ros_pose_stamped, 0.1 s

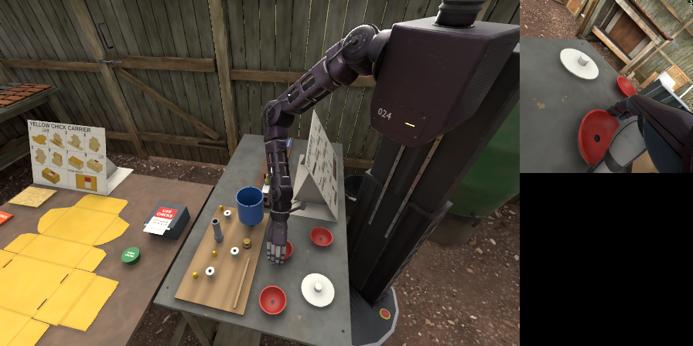R 344 -107 21, 0 0 -100, 64 77 0, 81, tips 12 -16 101, 17 90 104, 3 95 103, -11 95 99, -24 92 83. Base. Camera 628 252 758, -38 -66 -65, -85 52 -3
pose: {position: {x: 0.3437, y: -0.1074, z: 0.0215}, orientation: {x: -0.338, y: -0.941, z: 0.000, w: 0.000}}
gripper: {position: 0.0806}
thumb: {thumb_x: 0.0125, thumb_y: -0.0156, thumb_z: 0.1009}
index: {index_x: 0.0171, index_y: 0.0900, index_z: 0.1038}
middle: {middle_x: 0.0032, middle_y: 0.0947, middle_z: 0.1030}
ring: {ring_x: -0.0105, ring_y: 0.0951, ring_z: 0.0994}
little: {little_x: -0.0238, little_y: 0.0921, little_z: 0.0826}
base: {forward: 0.0000, left: 0.0000, turn_left: 0.000}

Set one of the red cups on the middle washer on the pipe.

pose: {position: {x: 0.3440, y: -0.1073, z: 0.0208}, orientation: {x: -0.339, y: -0.941, z: 0.000, w: 0.000}}
thumb: {thumb_x: 0.0126, thumb_y: -0.0152, thumb_z: 0.1011}
index: {index_x: 0.0181, index_y: 0.0937, index_z: 0.1019}
middle: {middle_x: 0.0032, middle_y: 0.0939, middle_z: 0.1025}
ring: {ring_x: -0.0106, ring_y: 0.0953, ring_z: 0.0999}
little: {little_x: -0.0238, little_y: 0.0922, little_z: 0.0825}
base: {forward: 0.0001, left: 0.0002, turn_left: 0.000}
